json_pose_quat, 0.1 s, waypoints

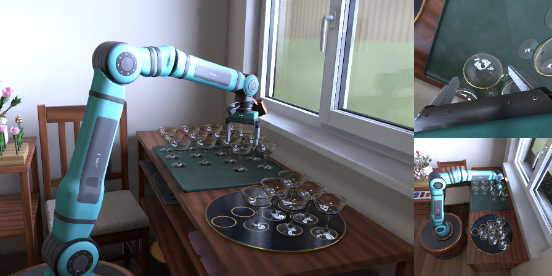R 463 591 890, 0 0 -100, -98 18 0, 110. Base. Camera 743 -934 1295, -26 93 -25, 96 28 3
{"arm": {"position": [0.463, 0.591, 0.890], "rotation": [0.001, 0.639, -0.769, 0.000], "gripper": 0.110}, "base": [0.000, 0.000, 0.000]}

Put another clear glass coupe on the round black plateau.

{"arm": {"position": [0.462, 0.591, 0.870], "rotation": [0.000, 0.642, -0.766, -0.002]}}
